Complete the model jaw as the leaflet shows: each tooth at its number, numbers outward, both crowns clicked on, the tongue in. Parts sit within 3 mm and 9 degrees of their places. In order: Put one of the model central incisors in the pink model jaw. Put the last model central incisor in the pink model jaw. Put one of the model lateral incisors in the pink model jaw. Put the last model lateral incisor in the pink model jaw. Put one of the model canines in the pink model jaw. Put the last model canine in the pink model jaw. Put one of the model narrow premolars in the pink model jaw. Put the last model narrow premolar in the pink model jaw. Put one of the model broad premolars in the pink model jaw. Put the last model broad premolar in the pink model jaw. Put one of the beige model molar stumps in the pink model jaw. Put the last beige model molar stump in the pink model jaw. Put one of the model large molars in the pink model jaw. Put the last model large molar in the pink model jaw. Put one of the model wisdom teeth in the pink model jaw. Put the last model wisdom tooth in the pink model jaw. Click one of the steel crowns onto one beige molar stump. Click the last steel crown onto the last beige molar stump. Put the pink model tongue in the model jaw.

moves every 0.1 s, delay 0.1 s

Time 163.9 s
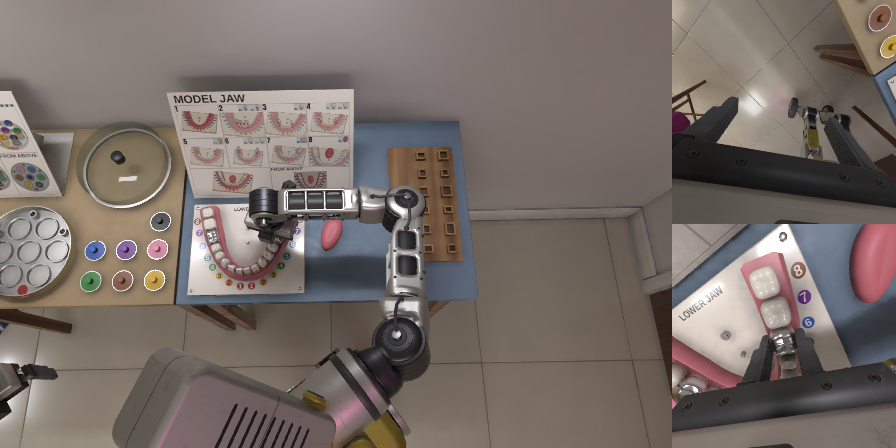C572 R461796338500600500595500470029e533745335 L351745247500600500580500560110e375685179

hold
hold
R500500501
hold
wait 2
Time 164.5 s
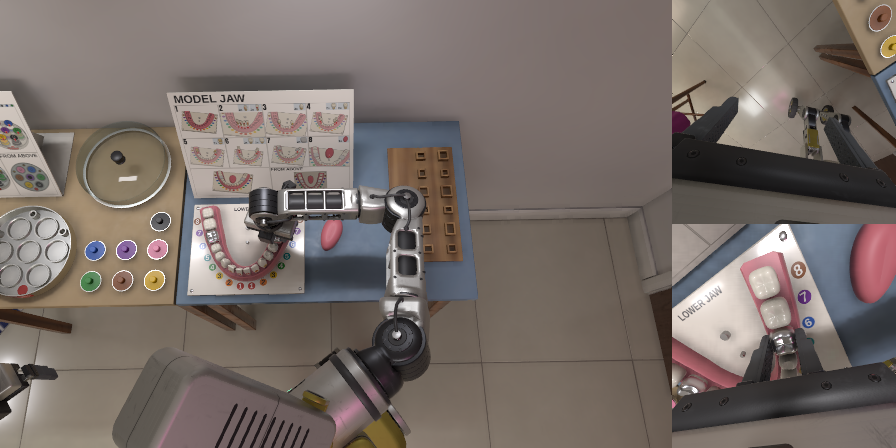C572 R461796338500600500595500470029e533745335 L351745247500600500580500560110e375685179

R500500500
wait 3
R500500500500500500510
R500500500500500500508
hold
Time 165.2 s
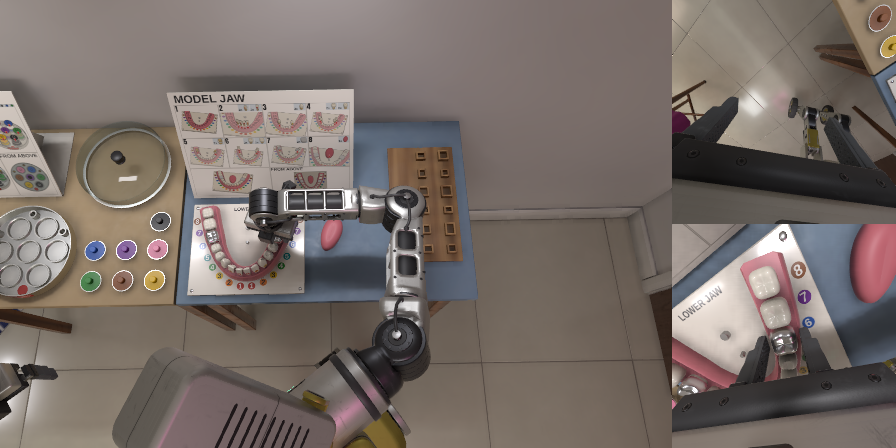C572 R461796338500600500595500470038e533745335 L351745247500600500580500560110e375685179

hold
R500499500
R500493500
R501486500500500500533
R506480501
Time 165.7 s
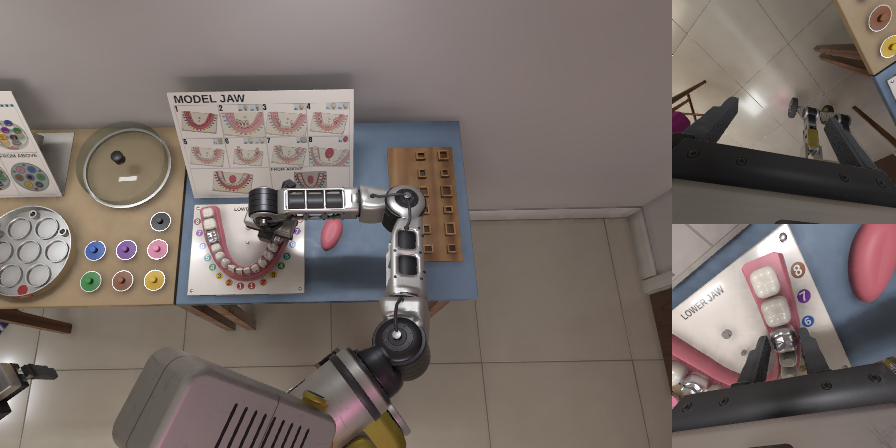C572 R461794338500600500595500470038e533745335 L351745247500600500580500560110e375685179

R514478503500501500500
R530486505500502500500
R545496507500503500500
R555502509499503500500
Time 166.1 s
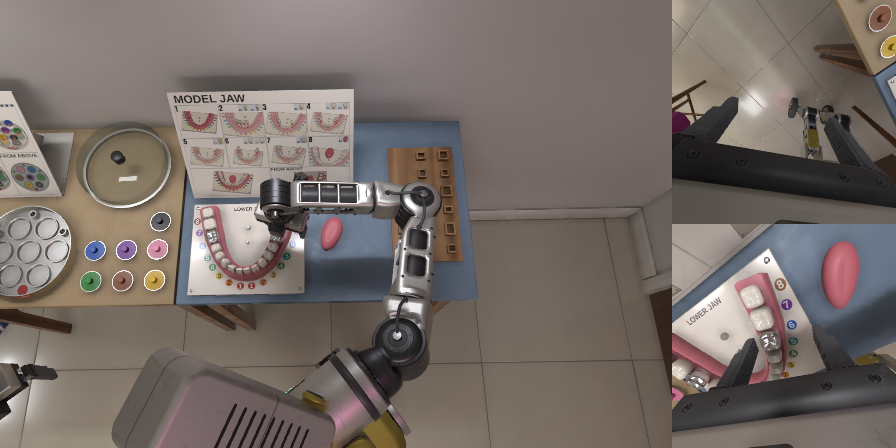C572 R471787339500600500595500468070e540741335 L351745247500600500580500560110e375685179

R556507509499503500500
R546516507500503500500
R532523505
R516521503500501499500
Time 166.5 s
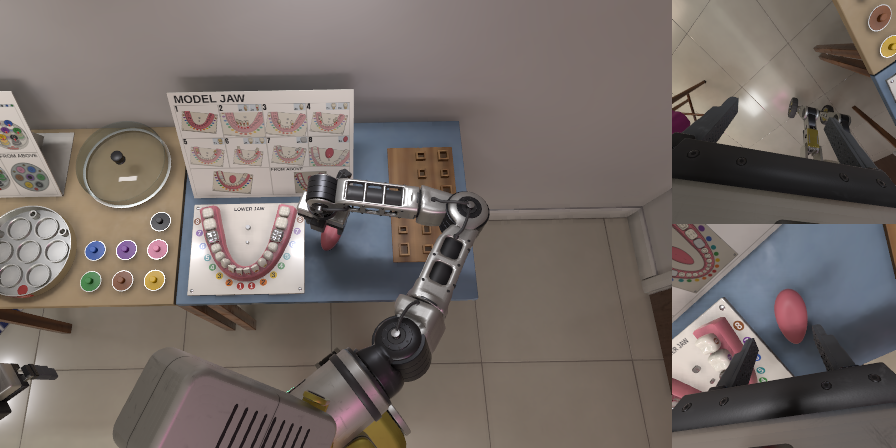C572 R492792342500600500593500463070e561737327 L352745247500600500580500560110e375685179

R505515501
R501508500
hold
R500500500
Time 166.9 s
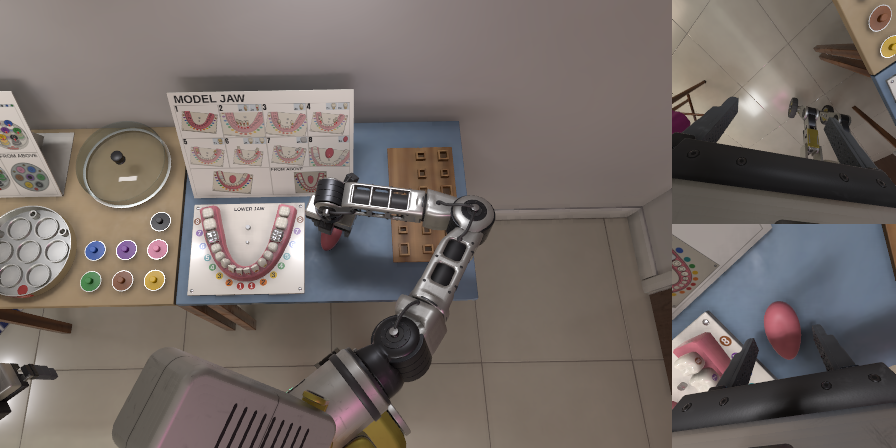C572 R495798343500600500593500463070e565738325 L351745247500600500580500560110e375685179

hold
R499502500
R499510500500499500500
R499517500500498500500
R499518500
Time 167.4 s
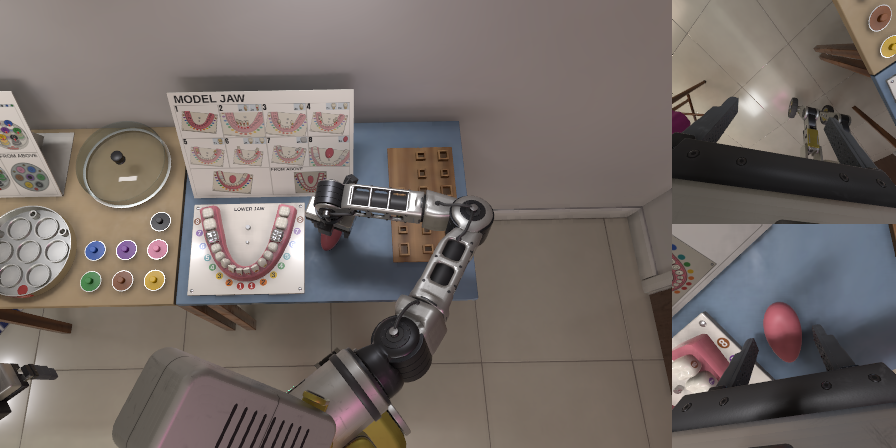C572 R495801343500600500593500464070e564738325 L351745247500600500580500560110e375685179

R499515500
R500508500
hold
hold
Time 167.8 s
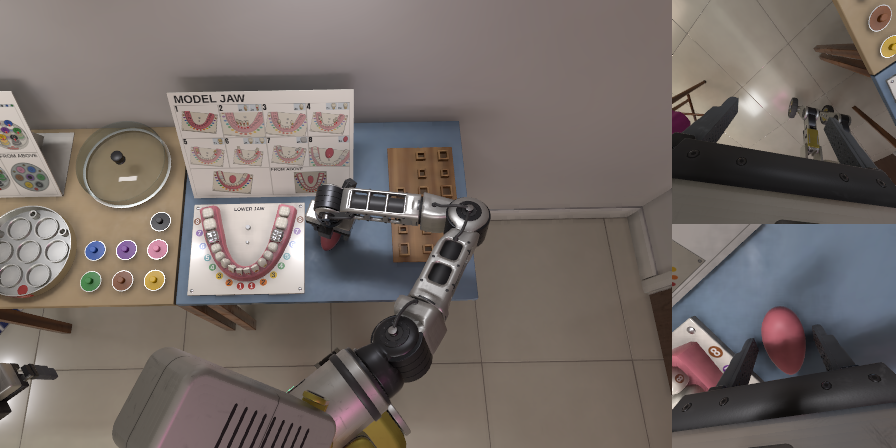C572 R495806343500600500593500465070e564740325 L351745247500600500580500560110e375685179

R500500500500500500460
R500500500500500500460
R500500500500500500460
R500500500500500500490
R500500500500500500490
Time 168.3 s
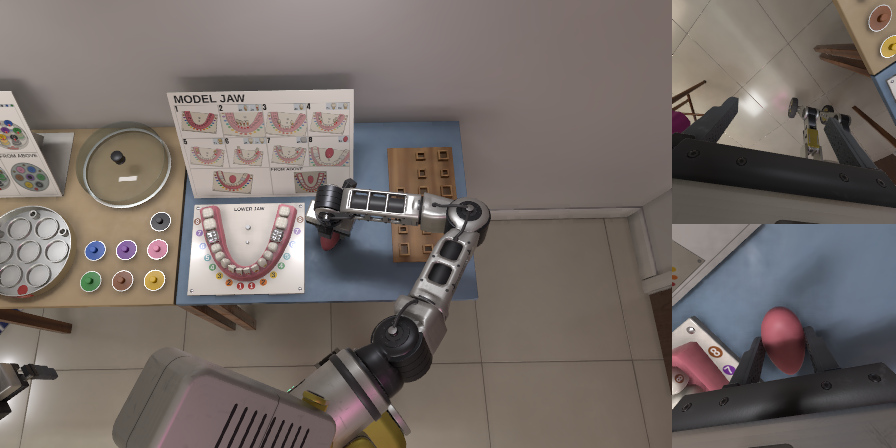C572 R495806343500600500593500465049e564740325 L351745247500600500580500560110e375685179

R500500500500500500490
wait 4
R500492500
R498482500
R490467500500498500500
R478457500500496500500
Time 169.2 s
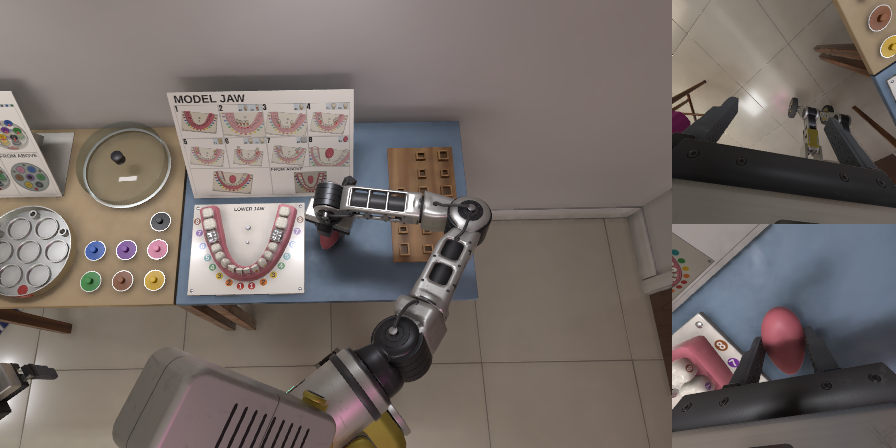C572 R494800343501600500594500465049e564739326 L351745247500600500580500560110e375685179

R460462500500492500500
R446473500500489500500
R438486500500488500500
R436495500500488500500e438501513
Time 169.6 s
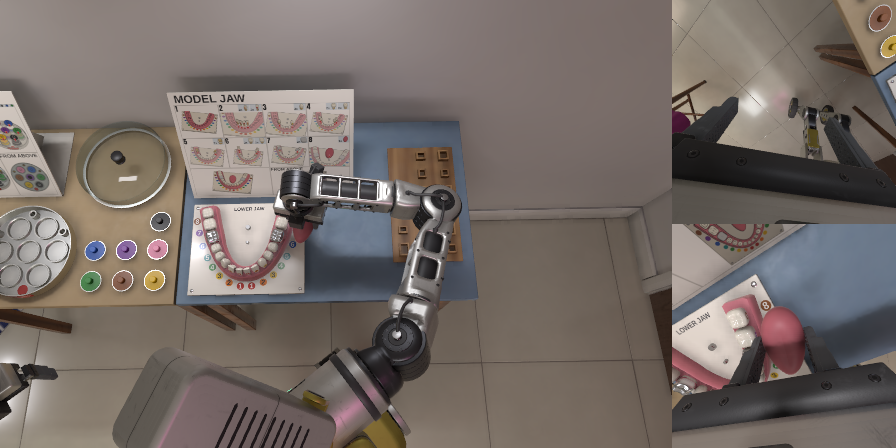C572 R475786343500600500597500477049e549740332 L351745247500600500580500560110e375685179

R437500499500488500500e438500507
R439502499501488501500
R451505500501490501500
R465506500501493501500
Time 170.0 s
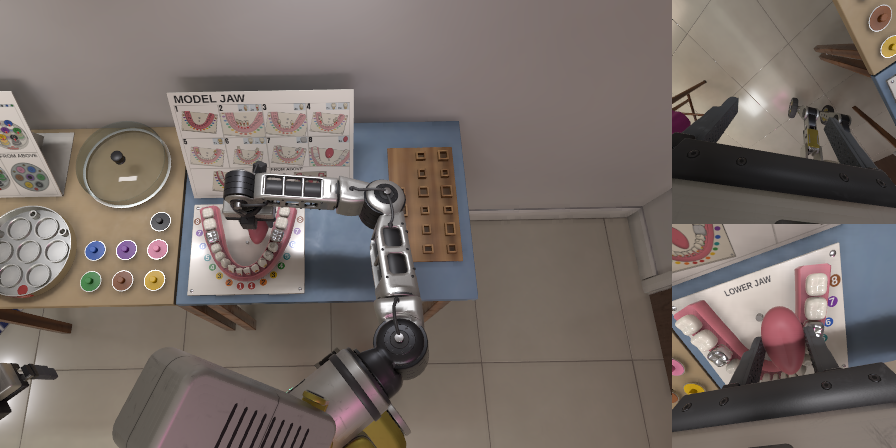C572 R448786343501600500600499496049e521741336 L351745247500600500580500560110e375685179

R482506501
R494504501500499501500
hold
R500501500
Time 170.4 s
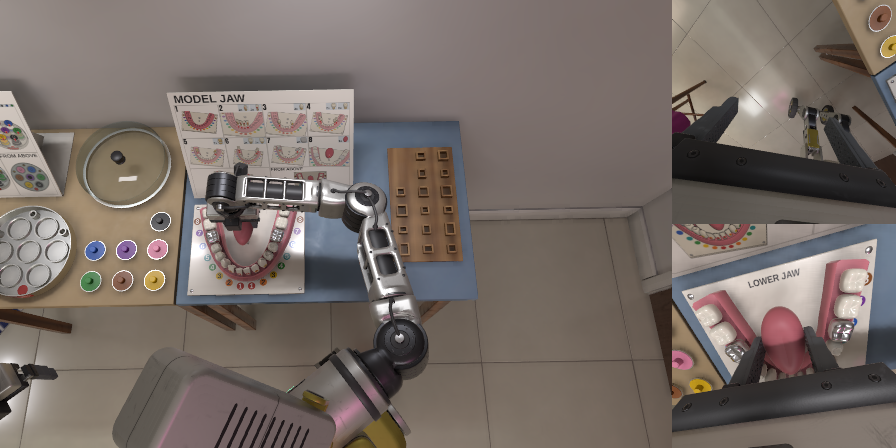C572 R441788343500600500600500500049e512741335 L351745247500600500580500560110e375685179

hold
hold
R500506500
R500513500
R500516500
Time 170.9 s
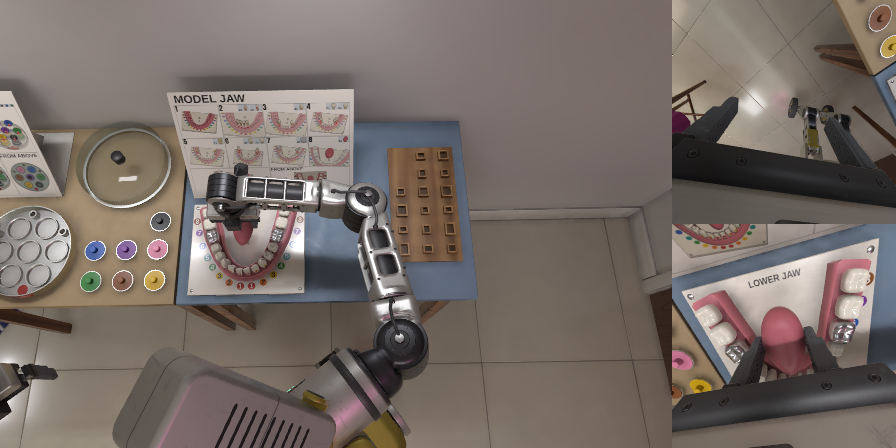C572 R441789343500600500600500500049e512741335 L351745247500600500580500560110e375685179

R500515500
R500515500
R500515500
R500514500
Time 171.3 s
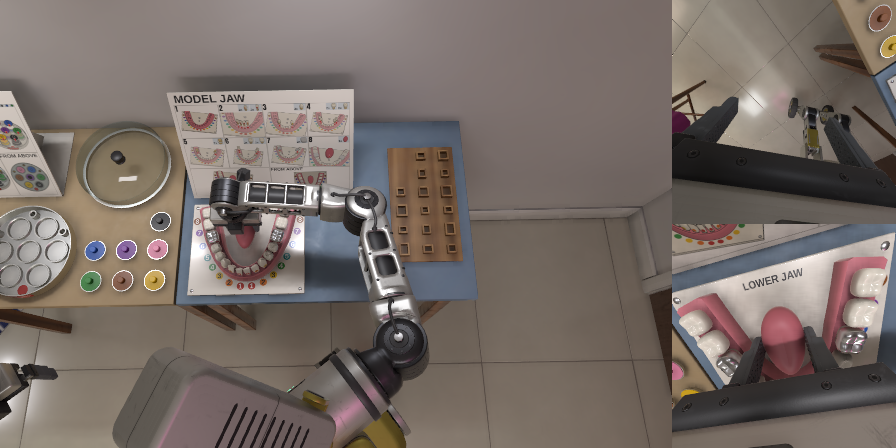C572 R441796343500600500600500500049e512744334 L351745247500600500580500560110e375685179

R500513500
R500513499
R500511499
R500506500
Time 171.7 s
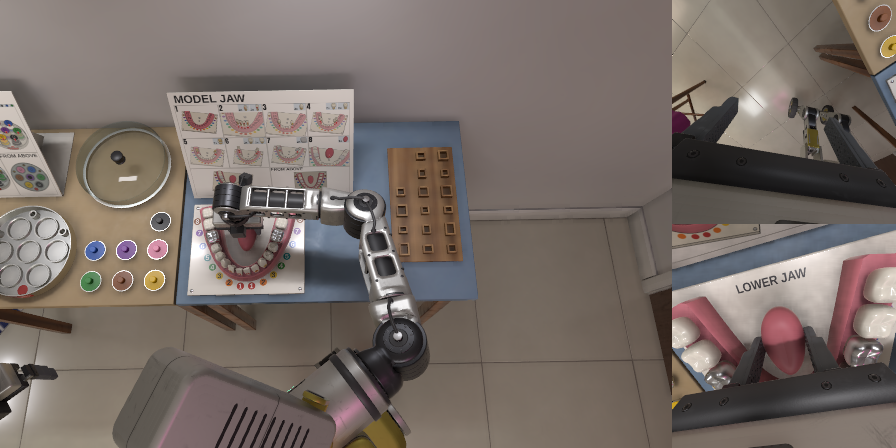C572 R441802343500600500600500500049e512747333 L351745247500600500580500560110e375685179

hold
hold
R500500500
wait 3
R500500500500500500510
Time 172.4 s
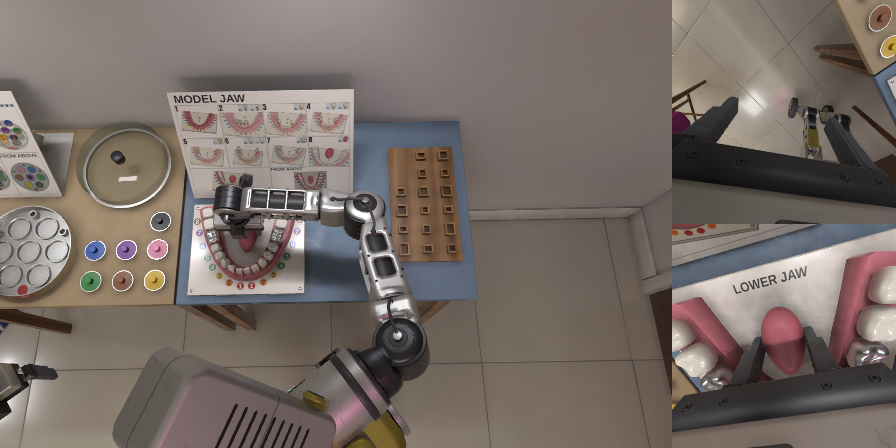C572 R441803343500600500600500500049e512747333 L351745247500600500580500560110e375686179

R500500500500500500507
hold
R500494500
R500485500500500500540
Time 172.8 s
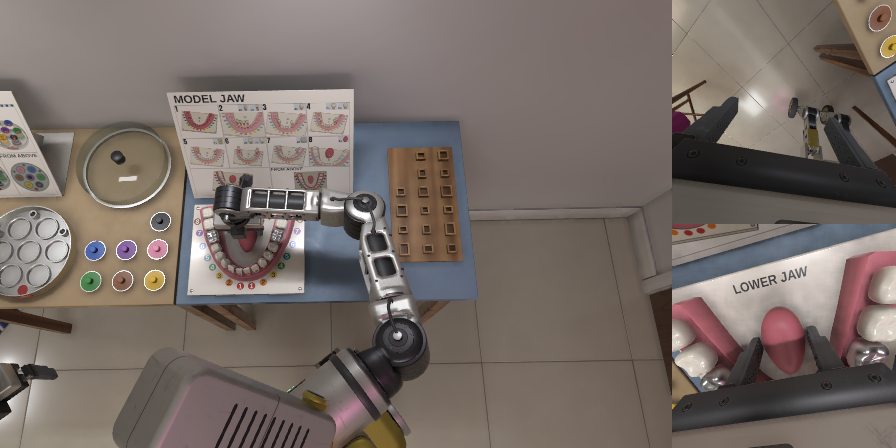C572 R441803343500600500600500500056e512747333 L351745247500600500580500560110e375685179

R501470498500500500540
R502456494500500500540
R504448482500500500513
R506445469e503473506
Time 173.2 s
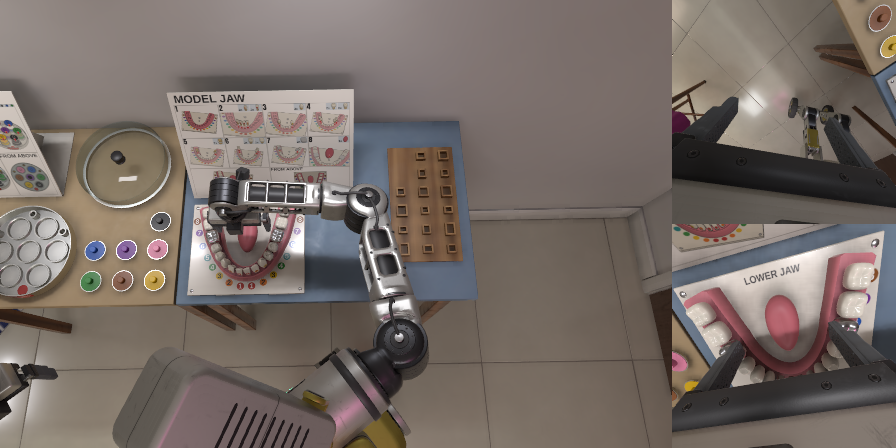C572 R441788341500600500600500500109e513742335 L351745247500600500580500560110e375685179

R506446470e501461506
R505448478e501453505
R503459489e499462501
R501473496e499476500
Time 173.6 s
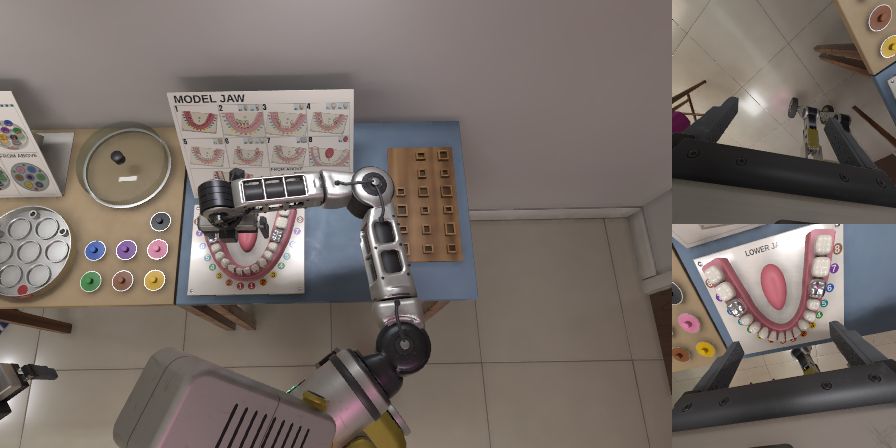C572 R444765329499600501600501500109e514726337 L351746247500600500580500560110e375686179

R500487499e499487499 Le500497500
R500496500
hold
hold
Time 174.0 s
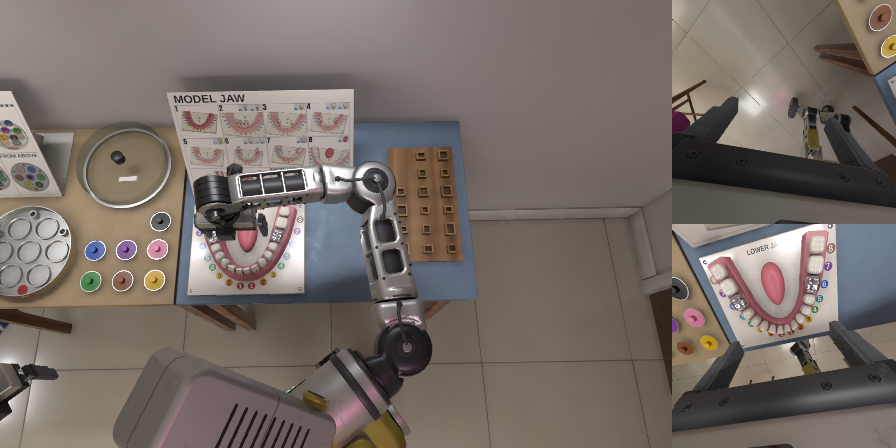C572 R444760329500600500600500500109e514720337 L351746247500600500580500560110e375685179

hold
hold
hold
hold
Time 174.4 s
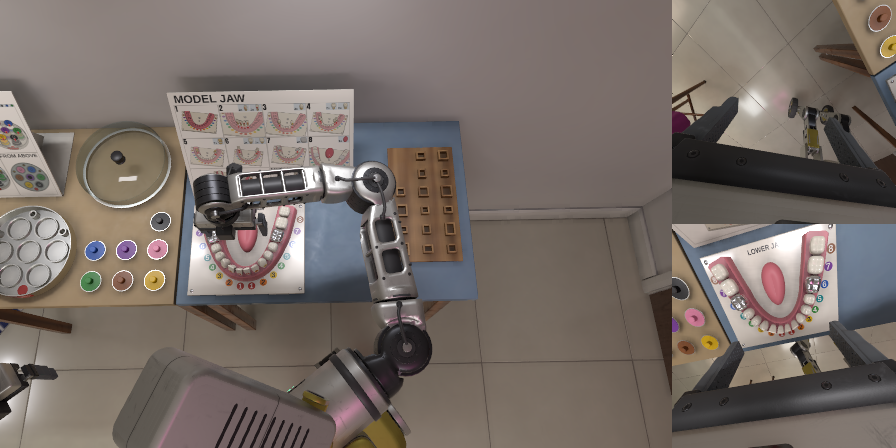C572 R444760329500600500600500500109e514720337 L351745247500600500580500560110e376685179

hold
hold
hold
hold
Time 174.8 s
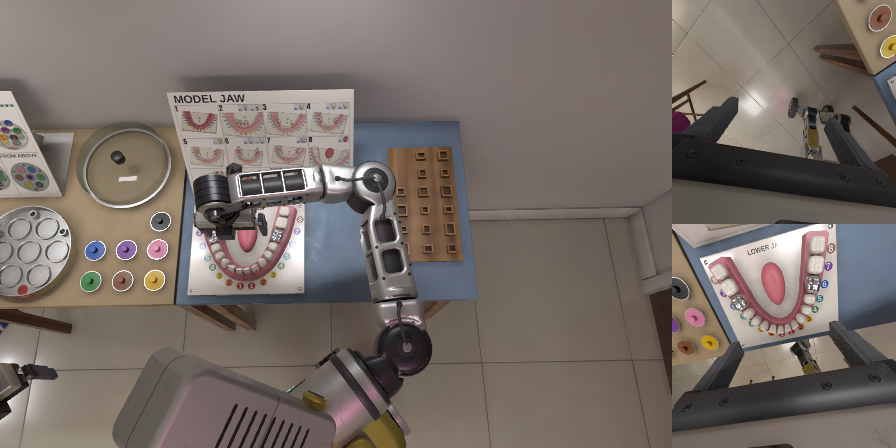C572 R444760329500600500600500500109e514720337 L351745247500600500580500560110e375685179

done
